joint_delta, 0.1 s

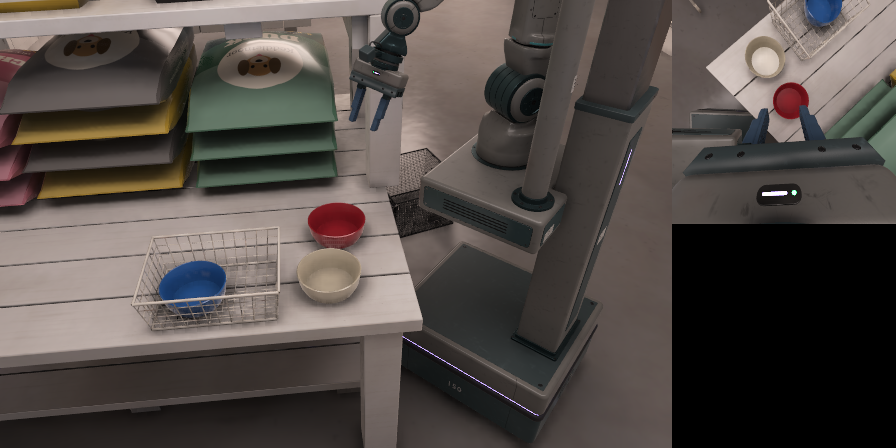R joints -62 -8 -10 136 12 31 122, 269 301 910, 13 37 -92, 97 14 19, 44. Torso joints 371. Camera -380 1130 1441, 53 -59 -61, -76 -65 -4

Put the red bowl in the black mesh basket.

R479496482497490505511500 T485
